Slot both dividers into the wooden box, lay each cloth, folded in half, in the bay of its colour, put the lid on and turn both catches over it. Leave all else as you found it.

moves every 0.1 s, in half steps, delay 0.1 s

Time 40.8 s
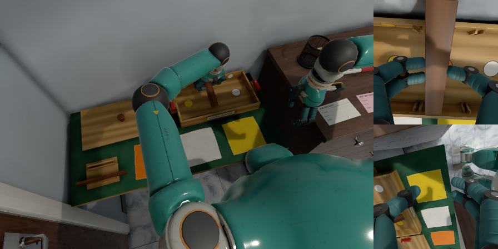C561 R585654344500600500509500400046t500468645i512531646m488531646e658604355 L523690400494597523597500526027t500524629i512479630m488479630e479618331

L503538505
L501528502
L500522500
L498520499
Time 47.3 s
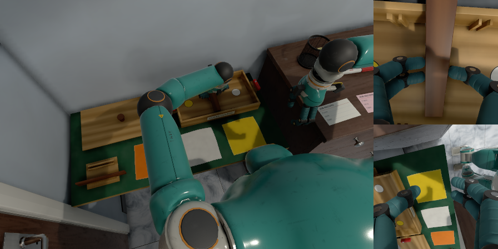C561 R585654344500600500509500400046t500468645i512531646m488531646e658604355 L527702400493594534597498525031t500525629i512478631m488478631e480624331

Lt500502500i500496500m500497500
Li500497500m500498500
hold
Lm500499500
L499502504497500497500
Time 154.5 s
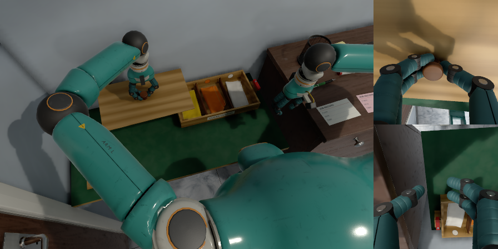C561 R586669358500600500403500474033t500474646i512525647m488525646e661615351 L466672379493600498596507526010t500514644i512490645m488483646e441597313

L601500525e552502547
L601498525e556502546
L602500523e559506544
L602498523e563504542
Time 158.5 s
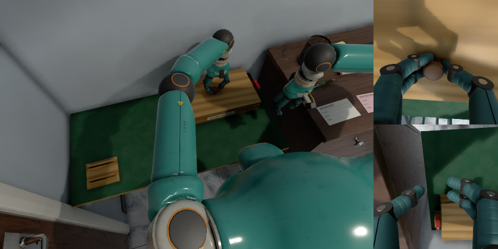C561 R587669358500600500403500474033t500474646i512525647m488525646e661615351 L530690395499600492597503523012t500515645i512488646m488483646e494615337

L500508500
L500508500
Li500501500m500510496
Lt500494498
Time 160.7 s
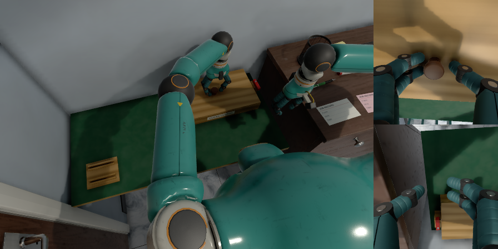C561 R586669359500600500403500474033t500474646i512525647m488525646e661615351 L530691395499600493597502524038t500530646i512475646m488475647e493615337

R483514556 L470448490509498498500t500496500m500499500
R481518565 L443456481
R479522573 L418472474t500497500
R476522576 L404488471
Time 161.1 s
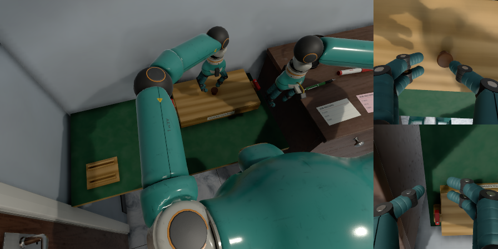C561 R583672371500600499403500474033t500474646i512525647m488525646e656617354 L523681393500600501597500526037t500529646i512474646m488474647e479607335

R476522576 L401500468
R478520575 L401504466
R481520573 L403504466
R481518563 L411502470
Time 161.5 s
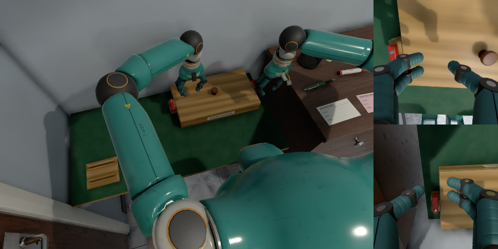C561 R578678389500600499403500474033t500474646i512525647m488525646e645621360 L500680386500600501597500526036t500527646i512474646m488474647e455603325

R484516552 L422502475
R488512538 L441502480e466492472
R493508527 L462500486
R496502514 L481500493
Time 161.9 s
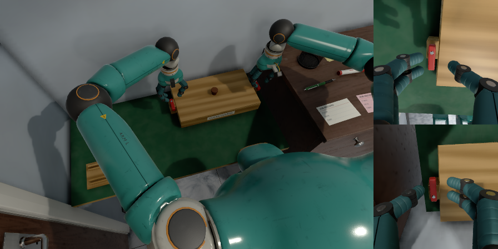C561 R575681399500600499403500474033t500474646i512525647m488525646e639623361 L485680381500600501597500526036t500527646i512474646m488474647e447603319

hold
R500500500
hold
R501502502 L502502501
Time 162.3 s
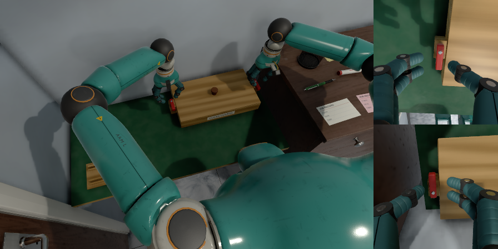C561 R574681401500600500403500474033t500474646i512525647m488525646e638623362 L483680380500600501597500526036t500527646i512474646m488474647e446602317

R503514511 L507516498
R505528520 L512530495
R505534520 L510536494
R502534515 L505532497
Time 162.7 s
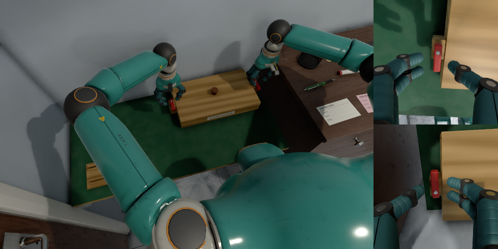C561 R575685403500600500403500474033t500474646i512525647m488525646e637624362 L485684379500600500597500526036t500527646i512474646m488474647e447604318

R500532506 L502530499
R499528502 L500526500
R500516500 L500514500
L500504500
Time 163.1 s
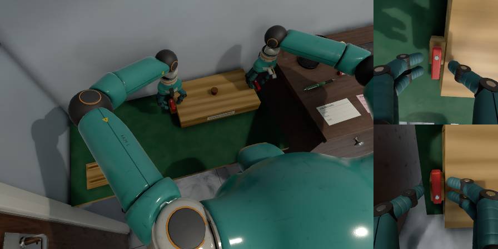C561 R575691405500600500403500474033t500474646i512525647m488525646e636628362 L485690379500600500597500526036t500527646i512474646m488474647e447608319

hold
hold
Rt500504500i500496500m500496500 Lt500495500i500504500m500505500
Rt500512500i500488500m500489500 Lt500487500i500512500m500512500
Rt500512500i500488500m500489500 Lt500487500m500512500
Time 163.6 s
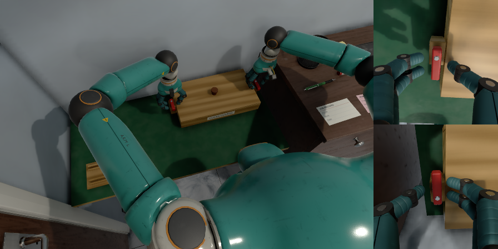C561 R576691405500600500403500474030t500476646i512523647m488523646e636628361 L485690379500600500597500526032t500525646i512476646m488476647e447608319

Rt500505500i500496500m500495500 Lt500494500i500511500m500508500
Rt500507497i500495498m500495498 Lt500495500i500505500m500506500
Rt500514493i500488495m500489496 Lt500498499i500500499m500501499
Rt500522488i500481492m500482492 Lt500492497i500503498m500505498
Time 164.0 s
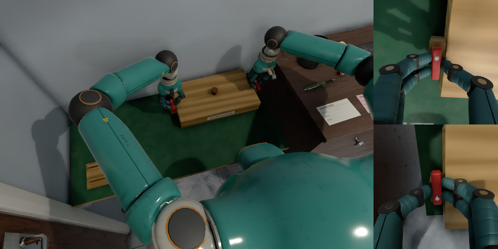C561 R576691405500600500403500474011t500487644i512515646m488515646e636628361 L485690379500600500597500526012t500515646i512486647m488486647e447608319

Rt500522488i500480491m500481492 Lt500486494i500508497m500509496
Rt500522488i500480491m500481492 Lt500481491i500513495m500514494
Ri500480491 Lt500480490i500514495m500515494
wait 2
R498498499500520500500 L501500502500480500500t500481491i500512495
R494498500500542500500 L505500503500458500500t500482491m500514494
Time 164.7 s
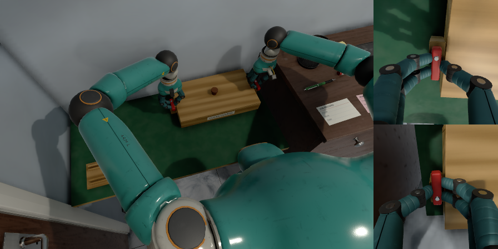C561 R576691405500600500403500474008t500489644i512514646m488514646e636628361 L485691379500600500597500526008t500513645i512488646m488488646e447608319

R492498500500560500500 L507500504500442500500m500513494
R489498501500572500500e493500504 L509500506501430498500t500483492m500513495
R489498503498580499500e489500503 L508500508501420498500i500511495
R486498505498584501500e487504503 L508498510502416501500
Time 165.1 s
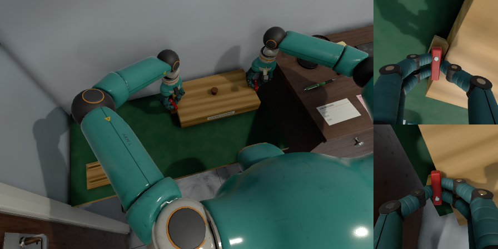C561 R574691405500600500401500515008t500489644i512514646m488514646e635629362 L486691380500600500579500562008t500513645i512488646m488487646e448608320

R488498507499586502500 L507498512502414501500
R488498507500584500500 L505500512502414499500e512494509
R490498508500582500500 L503498511501418498500e512492509
R489498510500578500500 L503498513501422498500
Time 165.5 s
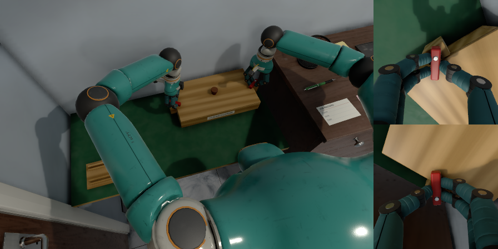C561 R572691406500600500434500575008t500488644i512514646m488513646e632630362 L488691382500600500519500598009t500513645i512487646m488487646e451607322

R492498508498570499500 L501498513502430501500
R494498509499564502500 L501498511502438501500i500514495m500514494
R494498507499554502500 L500498508502446499500
R495498505500544500500i500483492m500480491 L500498508502454499500i500511495m500516493
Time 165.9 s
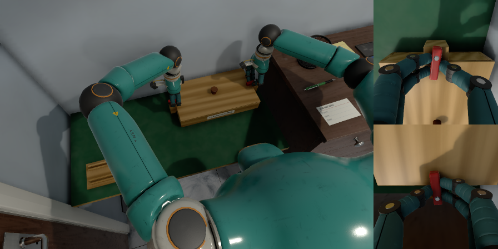C561 R571691408500600500474500597008t500488644i512512646m488514646e630632362 L488691384499600500475500597009t500513645i512488645m488486647e453607323

R495498503500526500500 L500498506500472500500
L501498502500490500500i500509496m500518492
hold
hold
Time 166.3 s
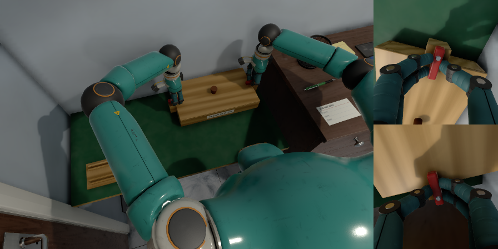C561 R571691408500600500494500600008t500488644i512511645m488515646e630632362 L487691385500600500455500589009t500513645i512489645m488485647e453607323

Rt500512495i500492497m500488496 Lt500491496i500505498m500510497
Rt500499500i500499500m500499500 Lt500499500i500501500m500500501
Rt500499500i500501500m500501500 Lt500501500i500498500m500499500
Rt500498500i500503500m500503500 L502500501t500502500i500497500m500497500
Rt500498500i500504500m500504500 Lt500503499i500496499m500497499
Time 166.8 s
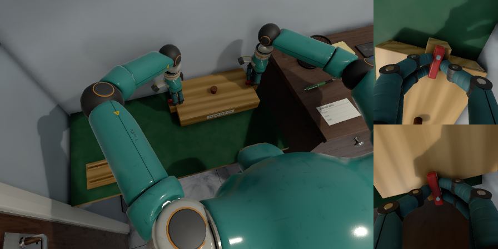C561 R571691408500600500494500600012t500485645i512512646m488517647e630632362 L488690385500600500455500589013t500515646i512488646m488483648e453606323

Rt500492500i500509500m500508500 Lt500509499i500492500m500493499
Rt500490500i500509500m500505500 Lt500509500i500491501
Rt500493501 Lm500496500
Ri500504501m500501500 Li500495501
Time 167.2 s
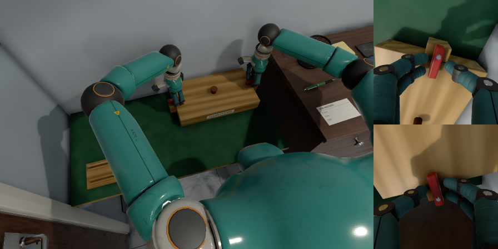C561 R570691408500600500495500600028t500477645i512521646m488523647e629632362 L488690385500600500455500589028t500523645i512480646m488477647e453607323

hold
R502494501500496500500 L498494499500504500500
R502484501500490500500i500501500 L500484500500510500500
R500470500500484500500 L500470500500516500500
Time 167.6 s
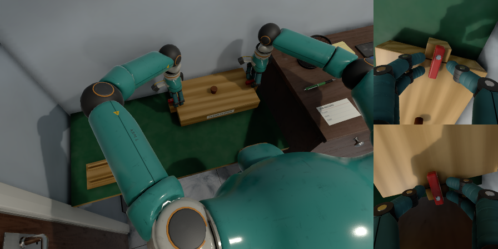C561 R571690408500600500493500600031t500475646i512523647m488524647e630632362 L488690385500600500456500590031t500525646i512476646m488476647e453606323

R500460500500478500500 L500460500500522500500
R502448494500472500500 L499448496500528500500
R505434483500468500500 L502436486500532500500
R514434462500468500500e533464498 L503436464500530500500
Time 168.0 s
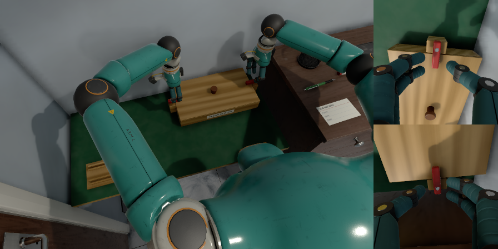C561 R571681408500600500475500597031t500475646i512524647m488524647e630628363 L488680384500600500473500596031t500525646i512476646m488476647e452602322

R521446435500472500500e553472489 L503448433500528500500
R527460420500476500500e556482484 L503462418498526499500
R526468424500478500500 L504468422498522499500
R522474440498482499500 L504476439498516499500
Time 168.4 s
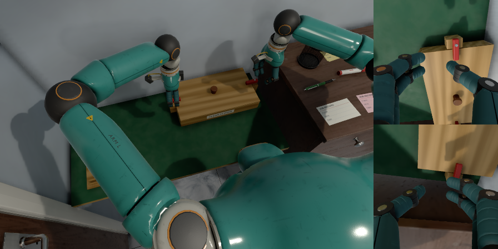C561 R575670394499600501456499590031t500475646i512524647m488524647e640622361 L488670370500600501494499600031t500525646i512476646m488476647e444594314

R514482456498488499500 L502484455498512499500
R507488475498494499500 L501490473498508499500
hold
hold
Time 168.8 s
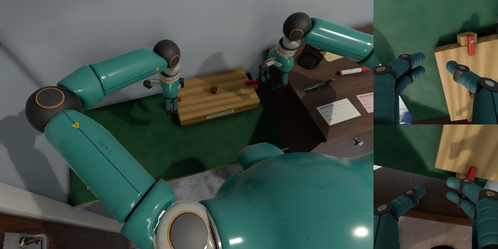C561 R578666386500600500449500586031t500475646i512524647m488524647e647620359 L489666362500600500502500600031t500525646i512476646m488476647e439591308

R501500502500500500500
R500500500
hold
hold
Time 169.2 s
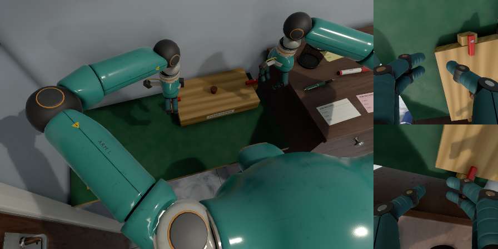C561 R578666386500600500449500586031t500475646i512524647m488524647e647620359 L489666362500600500502500600031t500525646i512476646m488476647e439591308

hold
hold
hold
hold
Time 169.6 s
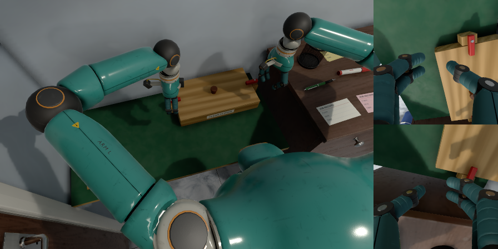C561 R578666386500600500449500586031t500475646i512524647m488524647e647620359 L489666362500600500502500600031t500525646i512476646m488476647e439591308

hold
hold
hold
hold
